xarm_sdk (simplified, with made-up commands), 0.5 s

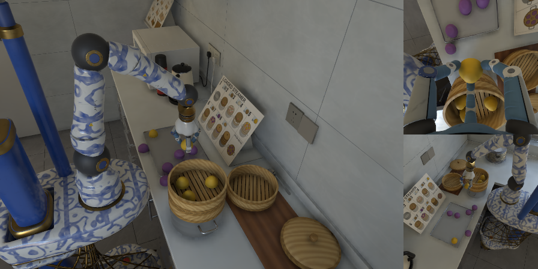R 408 78 238, 5 17 -98, 73 -67 -8, 43, tips 0 -30 147, 26 15 146, -25 14 146. Base. Camera 121 -741 968, 31 72 -62, 93 -37 3
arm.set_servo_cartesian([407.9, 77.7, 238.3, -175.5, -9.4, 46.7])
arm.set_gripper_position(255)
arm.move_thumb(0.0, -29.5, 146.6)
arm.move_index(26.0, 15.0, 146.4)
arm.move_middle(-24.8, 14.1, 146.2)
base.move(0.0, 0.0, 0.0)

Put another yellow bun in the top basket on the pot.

arm.set_servo_cartesian([401.1, -38.3, 245.6, -173.6, -10.8, 42.2])
arm.set_gripper_position(167)
arm.move_thumb(0.0, -24.8, 145.3)
arm.move_index(20.1, 11.6, 144.8)
arm.move_middle(-18.9, 10.9, 144.4)
base.move(0.1, -0.1, 0.0)
